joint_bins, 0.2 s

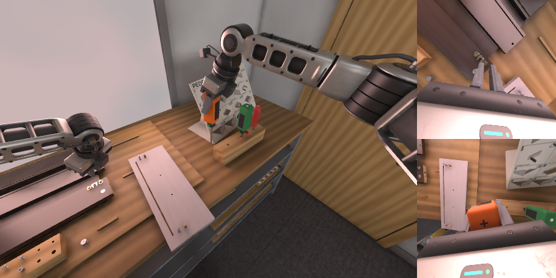R joints 91 22 -81 71 88 -78 -1, 584 -59 274, 23 27 -93, 76 -65 0, 42. L joints 85 51 -104 97 -118 85 -61, 486 333 118, 16 39 -91, 93 -38 0, 13. Torso joints 480. Base. Camera 124 -9 541, 75 -8 -66, -10 -99 0

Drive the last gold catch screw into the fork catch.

128 128 128 128 128 128 128 74 130 129 129 129 129 130 127 31 128 128 128 128
